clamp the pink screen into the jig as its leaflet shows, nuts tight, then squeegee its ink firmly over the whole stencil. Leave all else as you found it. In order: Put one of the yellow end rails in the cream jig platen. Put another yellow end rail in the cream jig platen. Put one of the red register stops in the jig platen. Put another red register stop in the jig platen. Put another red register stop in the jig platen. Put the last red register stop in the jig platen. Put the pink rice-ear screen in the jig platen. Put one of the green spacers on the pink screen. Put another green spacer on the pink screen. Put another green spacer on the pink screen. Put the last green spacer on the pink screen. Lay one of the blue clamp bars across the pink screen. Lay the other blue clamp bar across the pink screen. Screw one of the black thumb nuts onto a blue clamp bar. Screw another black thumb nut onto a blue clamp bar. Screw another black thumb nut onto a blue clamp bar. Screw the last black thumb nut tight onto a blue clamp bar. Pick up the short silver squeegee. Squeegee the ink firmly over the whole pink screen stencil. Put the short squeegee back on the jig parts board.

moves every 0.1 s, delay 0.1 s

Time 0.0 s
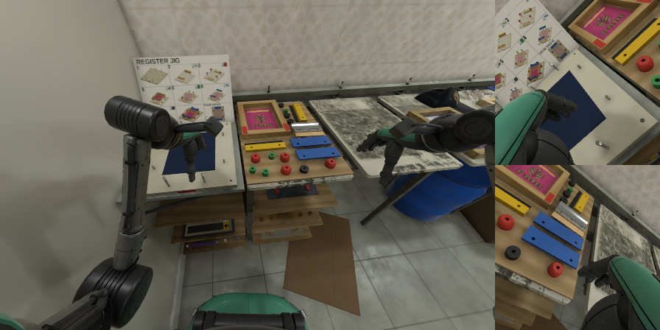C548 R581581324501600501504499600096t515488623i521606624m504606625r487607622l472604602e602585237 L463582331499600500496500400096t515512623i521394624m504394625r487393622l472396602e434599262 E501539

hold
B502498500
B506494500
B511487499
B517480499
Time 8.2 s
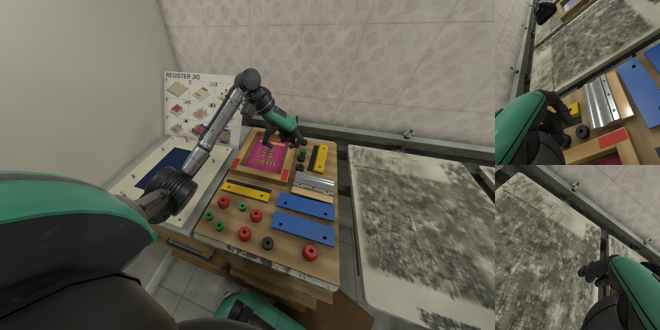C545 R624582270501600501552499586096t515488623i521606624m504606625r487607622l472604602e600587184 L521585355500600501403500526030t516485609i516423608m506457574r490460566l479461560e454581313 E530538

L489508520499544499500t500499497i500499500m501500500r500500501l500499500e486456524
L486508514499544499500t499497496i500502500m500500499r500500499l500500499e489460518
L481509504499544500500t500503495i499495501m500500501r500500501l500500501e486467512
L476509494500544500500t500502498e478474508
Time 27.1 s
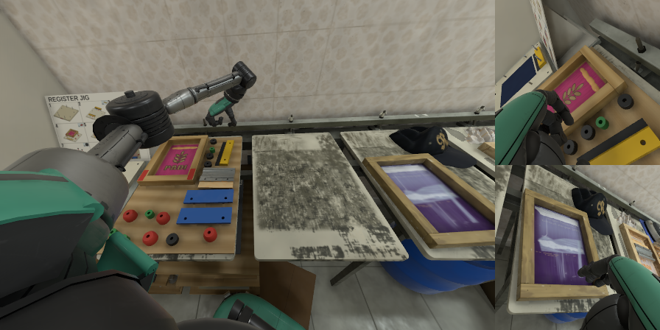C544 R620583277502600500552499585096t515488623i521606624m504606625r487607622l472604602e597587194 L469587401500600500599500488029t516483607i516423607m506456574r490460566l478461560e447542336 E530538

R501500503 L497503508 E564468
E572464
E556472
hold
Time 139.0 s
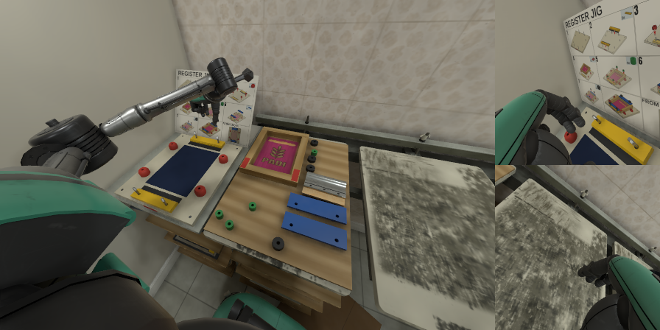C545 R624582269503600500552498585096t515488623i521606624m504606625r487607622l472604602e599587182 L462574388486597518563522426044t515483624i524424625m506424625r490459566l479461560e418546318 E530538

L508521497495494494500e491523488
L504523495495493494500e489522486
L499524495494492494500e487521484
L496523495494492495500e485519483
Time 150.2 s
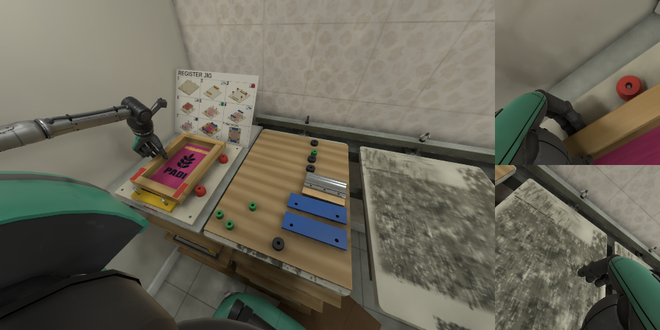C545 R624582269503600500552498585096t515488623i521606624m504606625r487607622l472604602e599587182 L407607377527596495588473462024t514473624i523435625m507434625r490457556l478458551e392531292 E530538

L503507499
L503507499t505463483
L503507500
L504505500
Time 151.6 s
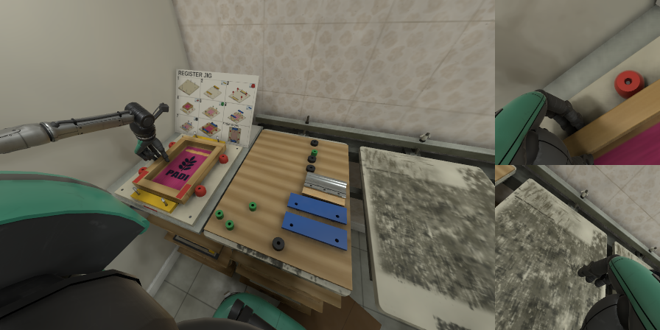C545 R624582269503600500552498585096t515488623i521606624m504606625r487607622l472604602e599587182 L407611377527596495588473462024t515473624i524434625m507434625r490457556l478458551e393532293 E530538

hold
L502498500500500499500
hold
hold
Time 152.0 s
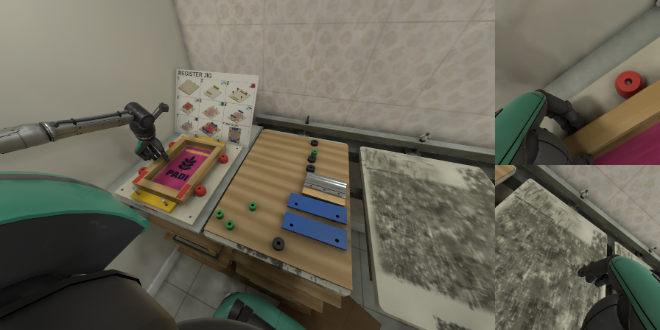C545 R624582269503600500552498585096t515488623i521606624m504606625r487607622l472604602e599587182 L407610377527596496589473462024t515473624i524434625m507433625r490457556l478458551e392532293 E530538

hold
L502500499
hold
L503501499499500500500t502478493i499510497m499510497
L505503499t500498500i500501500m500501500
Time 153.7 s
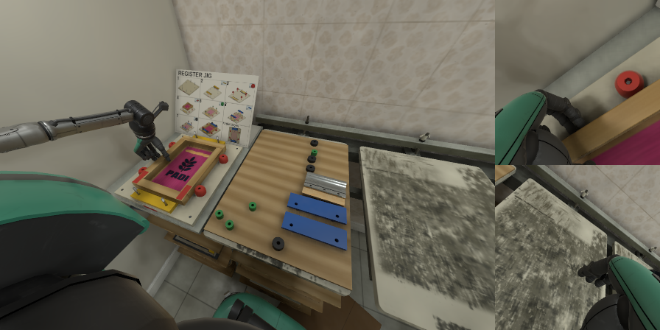C545 R624582269503600500552498585096t515488623i521606624m504606625r487607622l472604602e599587182 L407608377527596495589473462041t515481625i524425626m507425626r490460564l478460556e392531292 E530538

L524462506501508501500r500500501l500500502
L542473510501514502500
L557485513501519503500
L564494514500522503500
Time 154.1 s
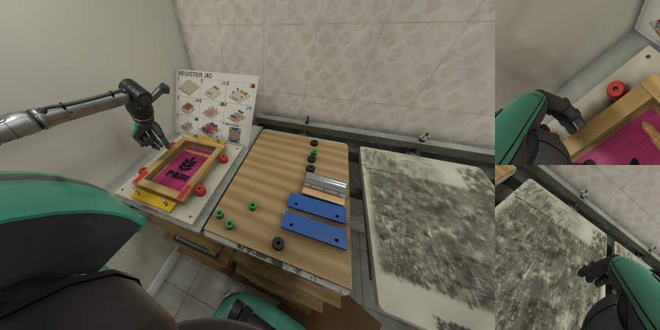C545 R624582269503600501552498585096t515488623i521606624m504606625r487607622l472604602e599587182 L415593379525597494584475453040t515481625i524426626m507426626r490460566l478460558e393531293 E530538

L566498512501524503500l501501501
L567499509502525503500
L567498504502525503500
L567498500502525503500
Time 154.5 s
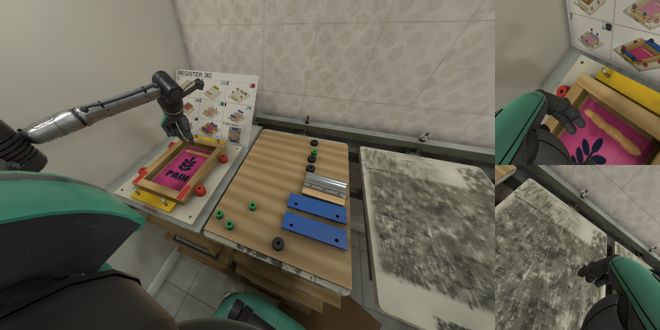C545 R624582269503600500552498585096t515488623i521606624m504606625r487607622l472604602e599587182 L441591382518598489566480428040t515481625i524426626m507426626r490460566l479461559e400538304 E530538

L567499494503526503500
L566499489503527502500
L564498482503527502500e501499501
L561498476503527501500e497495498
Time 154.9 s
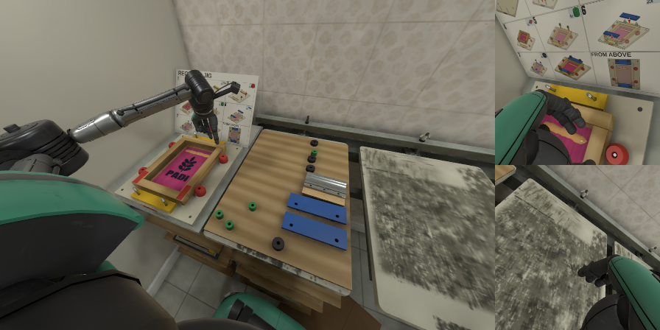C545 R624582269503600500552498585096t515488623i521606624m504606625r487607622l472604602e599587182 L467589379509599488536485408040t515481625i524426626m507426626r490460566l479461560e409545312 E530538

L557498469503526501500
L553499463503526501500
L550499459504525500500
L548499456503525500500
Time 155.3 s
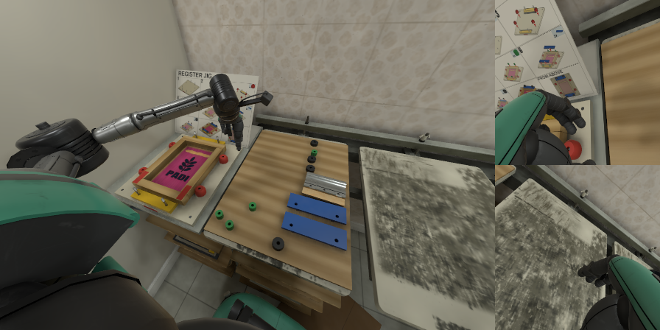C545 R624582269503600500552498585096t515488623i521606624m504606625r487607622l472604602e599587182 L489588367502600491500491400040t515481625i524426626m507426626r490460566l479461560e415547316 E530538

L545498453503524500500
L542499451503524499500
L538499450502522499500e486494493
L535499451502521499500e488494494
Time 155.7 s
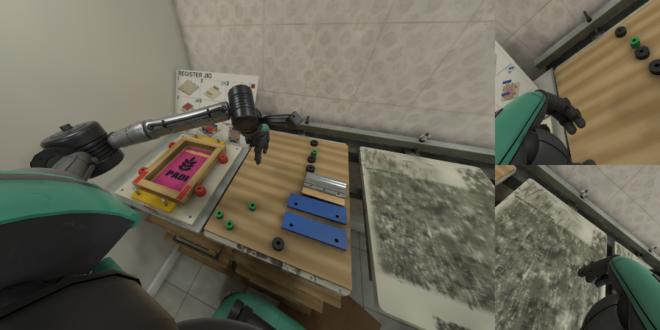C545 R624582269503600500552498585096t515488623i521606624m504606625r487607622l472604602e599587182 L507586347500600496466496406040t515481625i524426626m507426626r490460566l479461560e421550318 E530538

L531499456502518499500e488495494
L526500466501515499500
L518501478501510500500
hold
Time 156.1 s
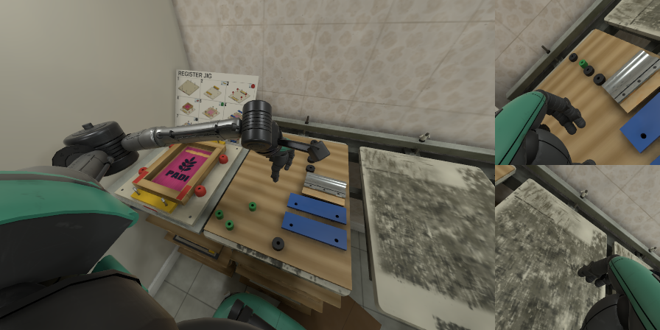C545 R624582269503600500552498585096t515488623i521606624m504606625r487607622l472604602e599587182 L518586329500600500443500418040t515481625i524426626m507426626r490460566l479461560e427552321 E530538

L504502499
L502501502499500499500
hold
hold
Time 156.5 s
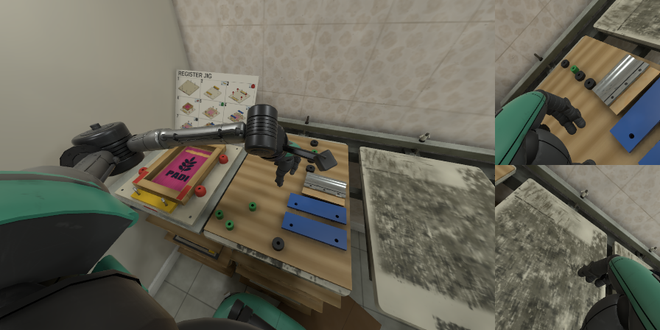C545 R624582269503600500552498585096t515488623i521606624m504606625r487607622l472604602e599587182 L520585326500600500440500420040t515481625i524426626m507426626r490460566l479461560e429553321 E530538

B500497504
B501486517
B502471535
B504460548
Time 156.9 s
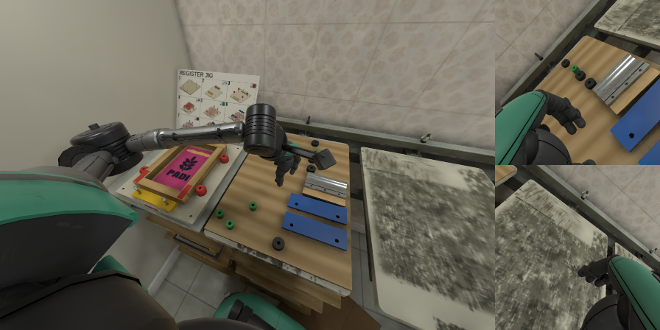C545 R624582269503600500552498585096t515488623i521606624m504606625r487607622l472604602e600587182 L520585326501600500440500420040t515481625i524426626m507426626r490460566l479461560e430552321 E530538

B504460548
B503469537
L501503504 B501485518
hold
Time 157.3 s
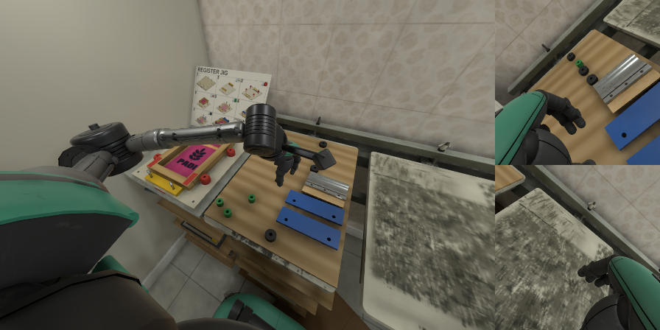C545 R624583270502600501552498585096t515488623i521606624m504606625r487607622l472604602e597587183 L519585326500600501440500420040t515481625i524426626m507426626r490460566l479461560e427553323 E530538

hold
hold
hold
hold
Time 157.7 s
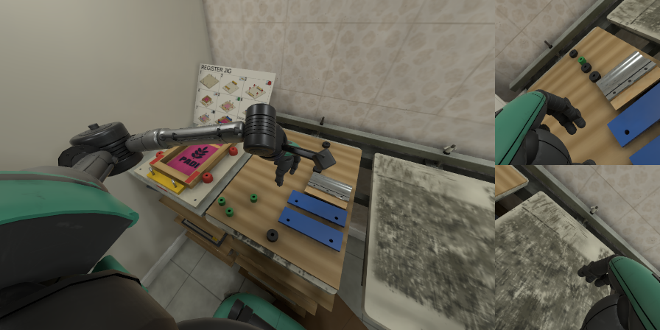C545 R624582269503600500552498585096t515488623i521606624m504606625r487607622l472604602e600587182 L520585326501600500440500420040t515481625i524426626m507426626r490460566l479461560e430552321 E530538

hold
hold
hold
hold
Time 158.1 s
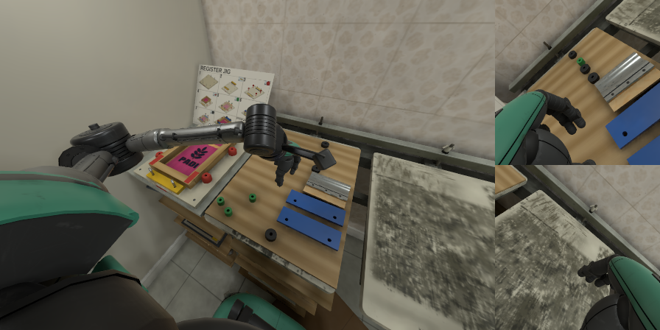C545 R624582269503600500552498585096t515488623i521606624m504606625r487607622l472604602e599587182 L520585326500600500440500420040t515481625i524426626m507426626r490460566l479461560e429552321 E530538

hold
R503503499 L501502500500506500500t500498500i500502500m500502500
L498503501500513500500t500490498i499505499m500505498r500500499l500500499
R501502500500500500500 L493505503499522500500t500498500i500503500m500503500r500499500l500499500
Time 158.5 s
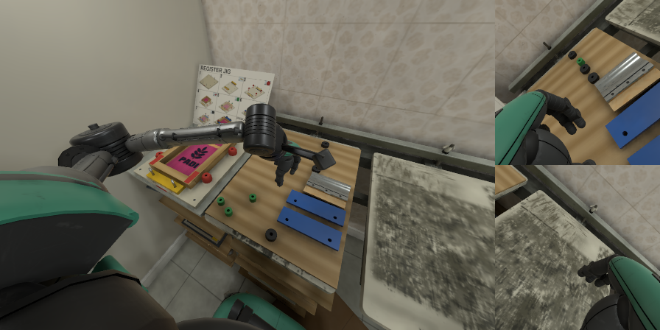C545 R624582269503600500552498585096t515488623i521606624m504606625r487607622l472604602e599587182 L520585326500600500438500422040t515480625i524426626m507426626r490460566l479461560e428552321 E530538

L490506504499529500500t500494499i500504499m500503499l500499500
L485508505499535499500t501483496i499509498m499509498r500500498l500500498
L480510505499539499500t500498500i500501500m500501500r500501500l500501500
L474511507499541499500t501490498i500505500m500505499r500500499l500500499
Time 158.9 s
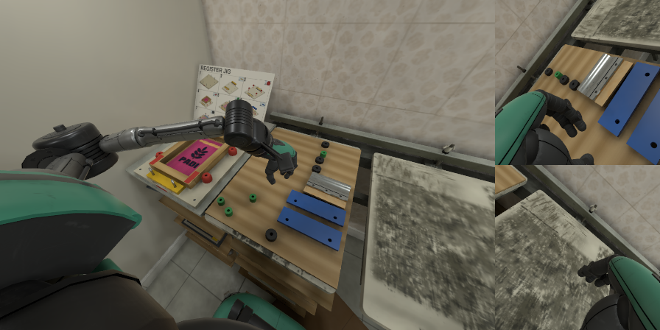C545 R624582269503600501552498585096t515488623i521606624m504606625r487607622l472604602e599587182 L515587326500600500413499451023t516470623i523433624m506432624r490459565l479460559e416549316 E530538

L471513507499541499500t499510502i501496501m500496501r500500501l500500501
L472517507499536499500m500497501
L476522506499529499500
L485529504499518500500
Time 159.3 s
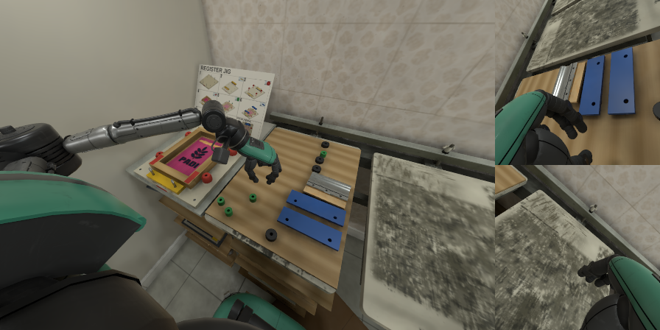C545 R624582269503600501552498585096t515488623i521606624m504606625r487607622l472604602e599587182 L503592329500600500400500503025t515472624i524432625m506432624r490460565l479461559e406544309 E530538

L495532502
L502532500
L503528500500501500500
L503518500
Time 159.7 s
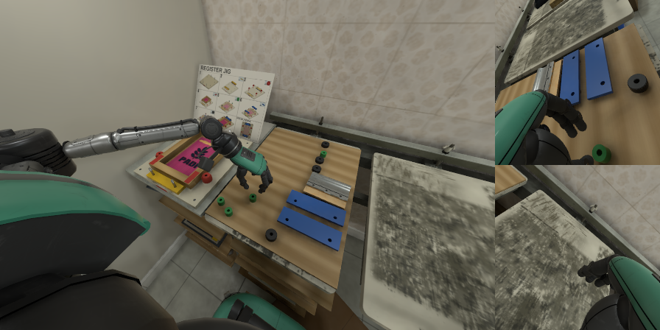C545 R624582269503600501552498585096t515488623i521606624m504606625r487607622l472604602e599587182 L498603330500600500402500518030t515475624i524431625m506431625r490460566l478461559e405545307 E530538

hold
hold
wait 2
L502502500
L502502501
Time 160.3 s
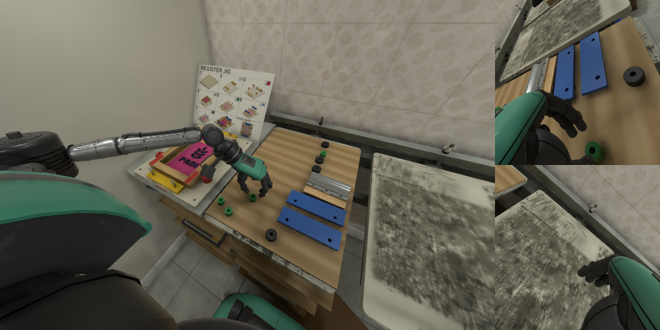C545 R624582269503600501552498585096t515488623i521606624m504606625r487607622l472604602e599587182 L498608331501600500402501519030t515475624i524431625m506431625r490460566l478461559e405546307 E530538

hold
L502502500
hold
hold
L502509500
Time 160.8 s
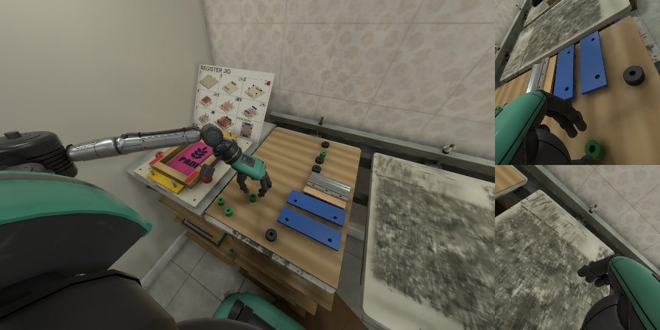C545 R624582269503600501552498585096t515488623i521606624m504606625r487607622l472604602e599587182 L498608331501600500402501519030t515475624i524431625m506431625r490460566l478461559e404546307 E530538

L501515501499500501500
L501517501
L502515500
L503514499
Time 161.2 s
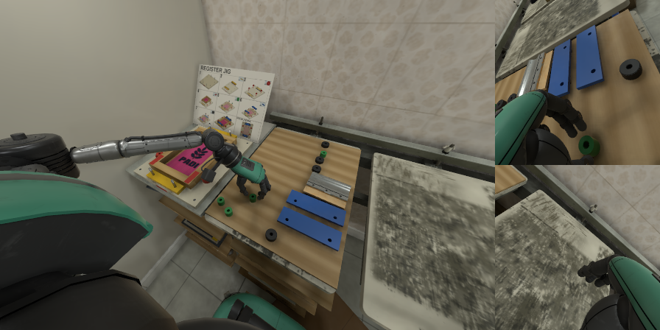C545 R624582269503600501552498585096t515488623i521606624m504606625r487607622l472604602e599587182 L497612331500600500402500519030t515475624i524431625m506431625r490460566l478461559e405547307 E530538

L503512499
L502508500
L502505500
hold
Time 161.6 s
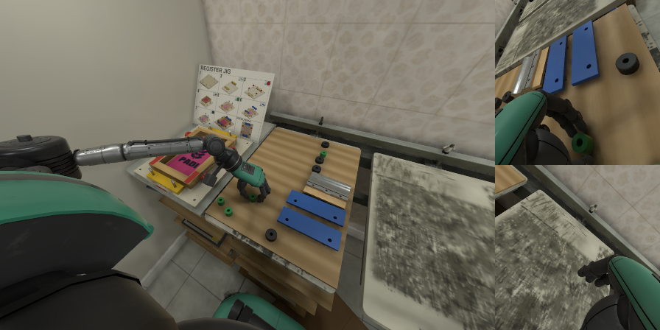C545 R624582269503600501552498585096t515488623i521606624m504606625r487607622l472604602e599587182 L497616331500600500402500519030t515475624i524431625m506431625r490460566l478461559e405548307 E530538

L503502500
Lt500498500i500502500m500502500
Lt500496500i500504500m500504500
Lt500496500m500505500
Lt500496500i500504500m500505500
Lt500497500i500504500m500505500
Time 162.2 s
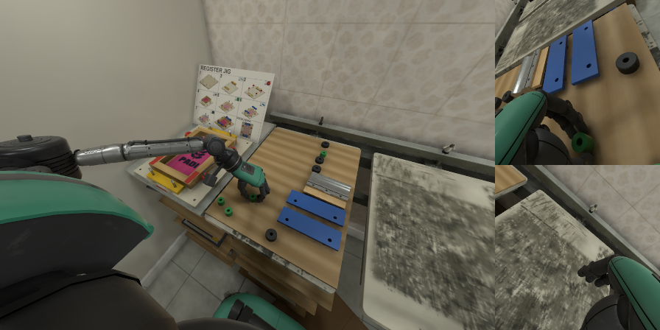C545 R624582269503600501552498585096t515488623i521606624m504606625r487607622l472604602e599587182 L497616331500600500402500519023t515472624i524434625m506434625r490460566l478461559e405548307 E530538

Lt500497500i500504500m500505500
Lt500501500i500499500m500505500
Lt500497499i499501499m500501499
Lt501490497i499504499m500502498r500500498l500500499
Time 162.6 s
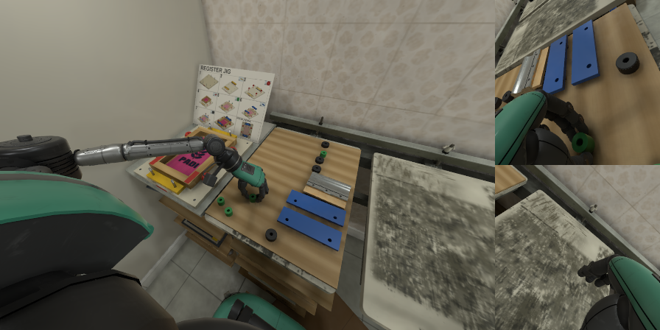C545 R624582269503600501552498585096t515488623i521606624m504606625r487607622l472604602e599587182 L497616331500600500402500519019t515472624i524437625m506439626r490460566l478461559e405548307 E530538

Lt501486497i499506499m500503498r500500497l501500497
L503499500t501489497
L503489500t501490497i499507498m500505498r500500497l501499497
L503476500t501490497i499508498r500500497
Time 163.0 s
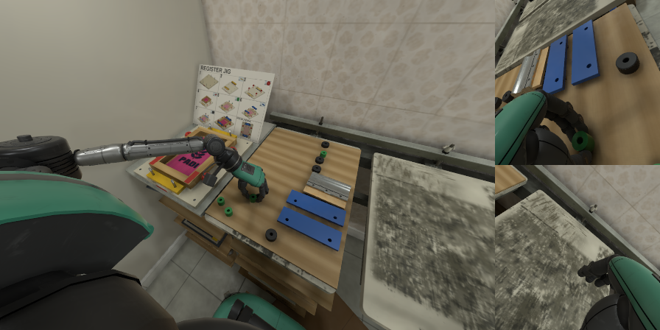C545 R624582269503600501552498585096t515488623i521606624m504606625r487607622l472604602e599587182 L497615331500600500402500519016t515469624i524436626m506439625r490460563l479461557e405548307 E530538

L503464499500501501500t501489497m500506498l500500498
L503458499r500500497l500500498
L503461500t502488497l500500498
L503469501t502487496i498508497r500499497l500499498
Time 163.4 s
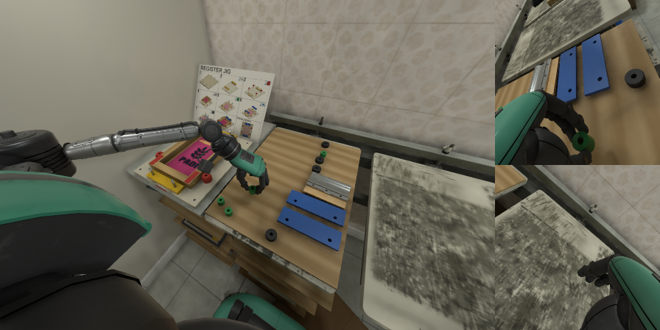C545 R624582269503600501552498585096t515488623i521606624m504606625r487607622l472604602e599587182 L497602331500600500402500519016t515469624i524437626m507440625r490460560l479460554e404545307 E530538

L503483501t502485495i498509497m499506497l500499498
hold
L503501500t502484495r499499499l500499499
Lm500506498
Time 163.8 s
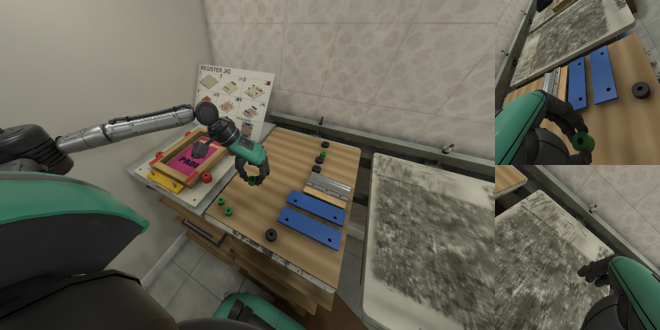C545 R624582269503600501552498585096t515488623i521606624m504606625r487607622l472604602e599587182 L497593331500600500402500519015t515469624i524437625m506440624r491459557l479459552e404543307 E530538

hold
Li499510497r500498499
L503503501
L504503501e485492484
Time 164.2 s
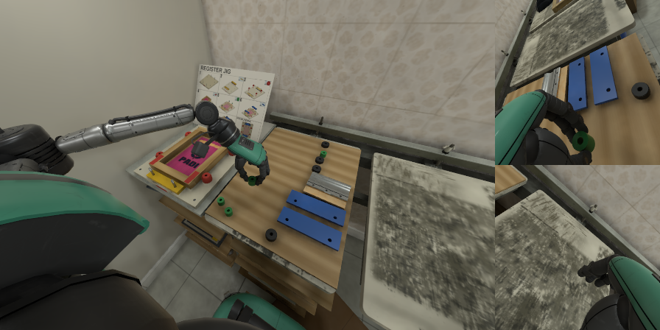C545 R624582269503600501552498585096t515488623i521606624m504606625r487607622l472604602e599587182 L497593331500600500402500519015t515469624i524437625m506440625r490458556l478458551e404543307 E530538

L504503501499501500500e485495484
L504503500e484494484
Le485492485
L505502501e484492485
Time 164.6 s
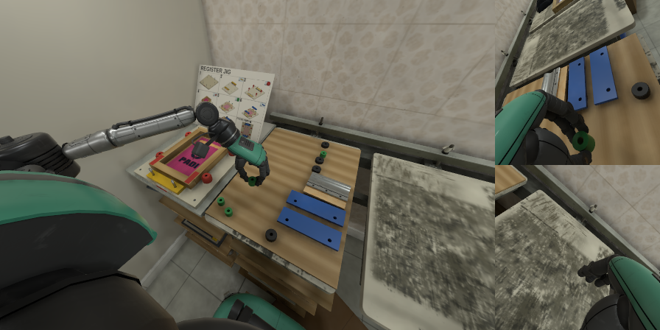C545 R624583269503600501552498585096t515488623i521606624m504606625r487607622l472604602e599587182 L497593331500600499402500519015t515469624i524437625m506441625r490457556l478458551e404548307 E530538

L505502502500500500500e484490485
Le484492485
L505502502e486497485
L505502503499500500500e488505484
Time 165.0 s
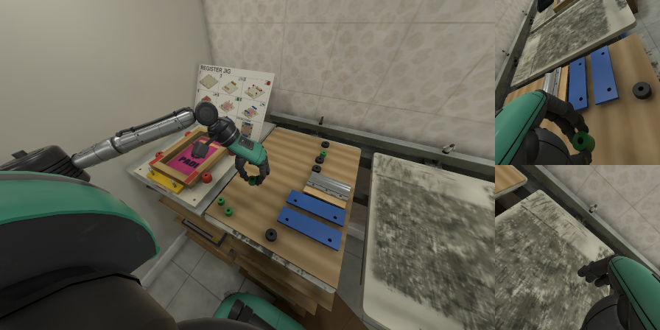C545 R624582269503600501552498585096t515488623i521606624m504606625r487607622l472604602e599587182 L497593331500600500402500519015t515469624i524437625m506441625r490457556l478458551e405555305 E530538

Le490513482
L503502504e493520480
Le497526479
L503502503500499501500e502531477
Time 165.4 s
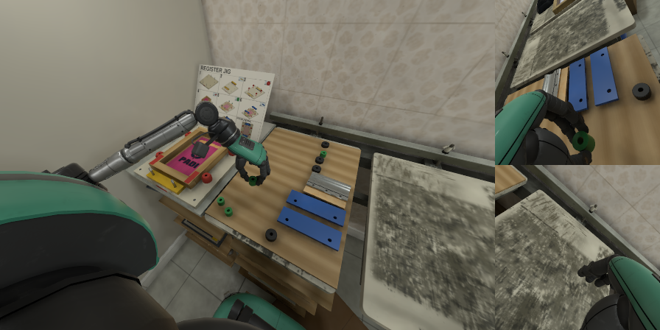C545 R624582269503600501552498585096t515488623i521606624m504606625r487607622l472604602e599587182 L498593331500600500402501520015t515469624i524437625m506441625r490457556l478458551e409566303 E530538

L503502502e507535476
Le510535476
L502502501e514535476
Le519535476
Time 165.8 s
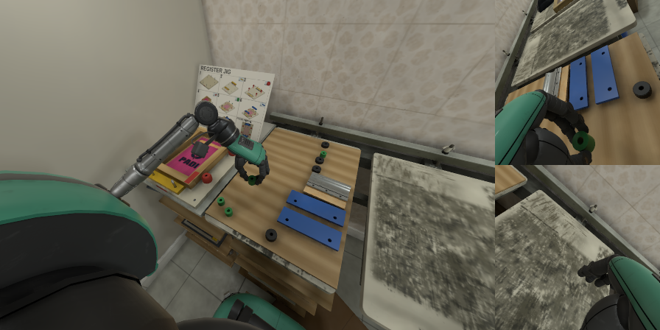C545 R624583269503600501552498585096t515488623i521606624m504606625r487607622l472604602e599587182 L497593331500600500402500519015t515469624i524437625m506441625r490457556l478458551e417580299 E530538

Le513525478
L503501501
hold
R502502501
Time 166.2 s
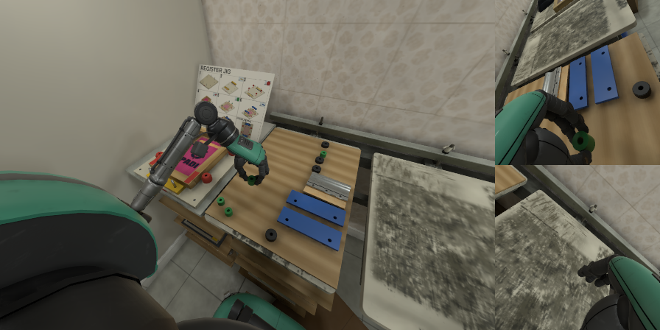C545 R624582269503600501552498585096t515488623i521606624m504606625r487607622l472604602e599587182 L497593331500600499402500519015t515469624i524437625m506441625r490457556l478458551e426589295 E530538

hold
L503501501
L493501503500503500500e479497487
L481501504500507500500e467489486
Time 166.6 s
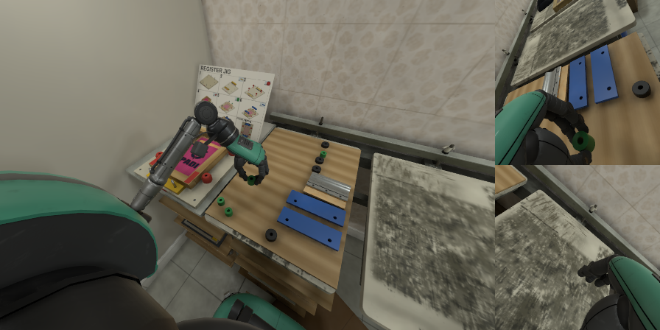C545 R624583269503600501552498585096t515488623i521606624m504606625r487607622l472604602e599587182 L497593331499600500402500519015t515469624i524437625m506441625r490457556l478458551e426589295 E530538

L466501507500511500500e454478484
L455501509499514499500e450472481
L446501510499517500500i498511496m500505498e452470479
L444501511500519500500e455465479
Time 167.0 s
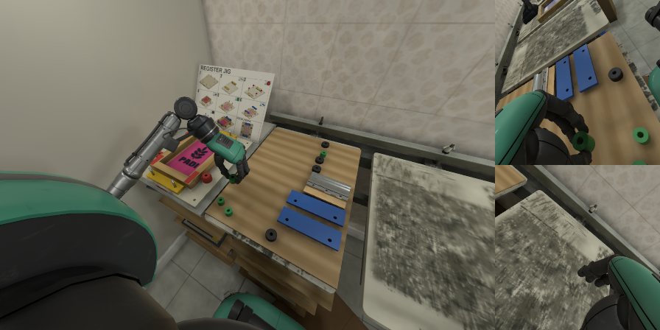C545 R624582269503600501552498585096t515488623i521606624m504606625r487607622l472604602e599587182 L480593334500600500406500535015t515469624i524437625m506441625r490457556l478458551e413581294 E530538

L443501511500519500500e459459480
L442500512499519500500e467463481
L440500511499519501500e475468483
L440501511499519501500e481473485
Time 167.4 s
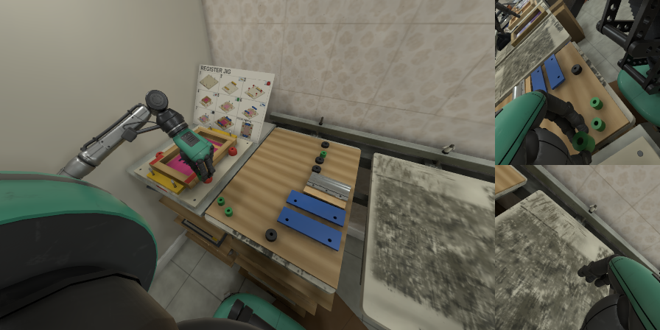C545 R624582269503600501552498585096t515488623i521606624m504606625r487607622l472604602e599587182 L456593338501600500418501558015t515469624i524438625m506440625r490457556l478458551e398563291 E530538

L443503511500518501500e486477488
L448505510500516501500t503485496e491485491
L464513507499512501500e494492492
L481519504499507501500e497500494
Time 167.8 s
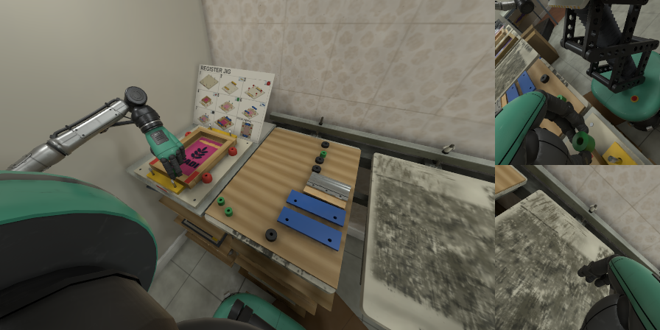C545 R624582269503600501552498585096t515488623i521606624m504606625r487607622l472604602e599587182 L433594342501600501434500575015t515469624i524438625m506441625r490457556l478458551e392551289 E530538

L493516502e498504494
L499508501
hold
hold
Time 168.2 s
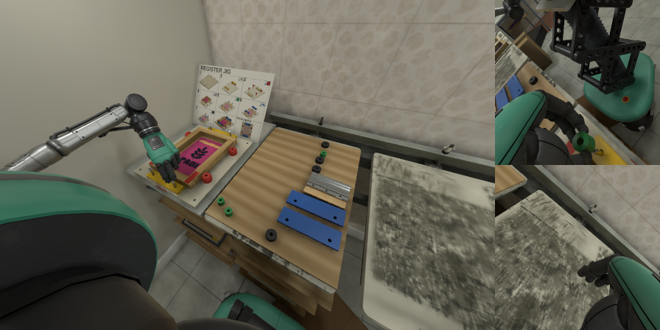C545 R624582269503600501552498585096t515488623i521606624m504606625r487607622l472604602e599587182 L430599342500600500437500578015t515469624i524438625m506441625r490457556l478458551e391549289 E530538

L502501502
hold
L502502503
L503503504
L503504505
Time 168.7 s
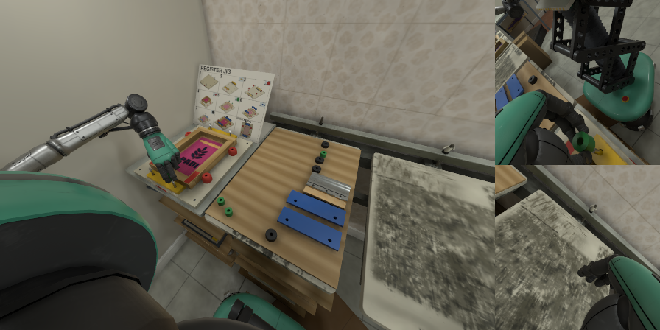C545 R624582269503600501552498585096t515488623i521606624m504606625r487607622l472604602e599587182 L430599343500600500437500578015t515469624i524438625m506441625r490457556l478458551e392549289 E530538

L503505505
L503505503t503484495m500504499
L503504502
L503505501
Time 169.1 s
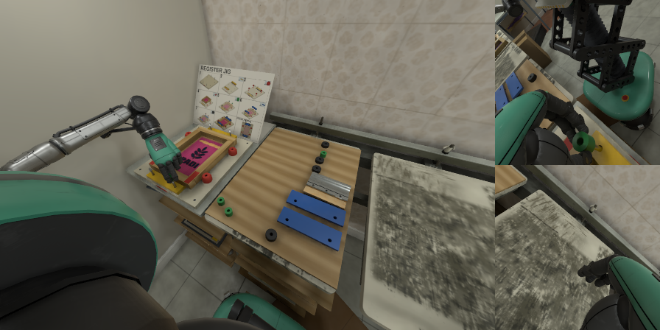C545 R624582269503600501552498585096t515488623i521606624m504606625r487607622l472604602e599587182 L430601344500600500437500578015t515469624i524438625m507441625r490457556l478458551e392548290 E530538

L502506502
L502507502
L502507501
L503507501
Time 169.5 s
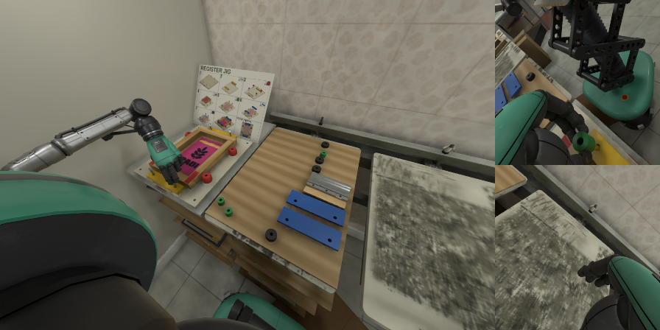C545 R624582269503600501552498585096t515488623i521606624m504606625r487607622l472604602e599587182 L430603344500600500437500578015t515469624i524438625m507441625r490457556l478458551e392548290 E530538

L503507501
L502507502
L502507502
L502507502
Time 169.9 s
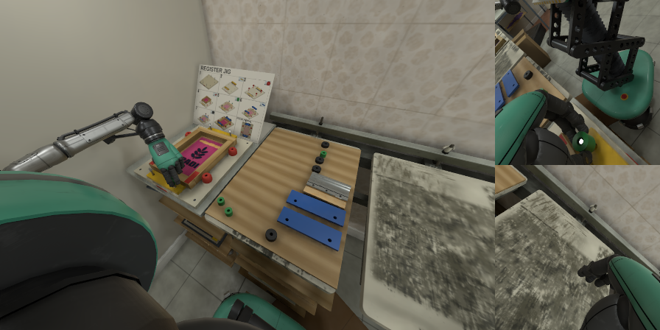C545 R624582269503600501552498585096t515488623i521606624m504606625r487607622l472604602e599587182 L430605344500600500437500578015t515469624i524438625m507441625r490457556l478458551e392548290 E530538

L502507501
L502507501
L503507501
L503507502
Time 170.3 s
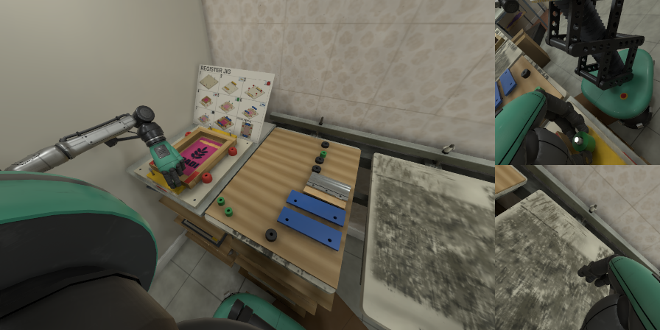C545 R624582269503600501552498585096t515488623i521606624m504606625r487607622l472604602e599587182 L430608344500600500437500578015t515469624i524438625m507441625r490457556l478458551e392548290 E530538

L502507502
L502506502
L502504501
hold
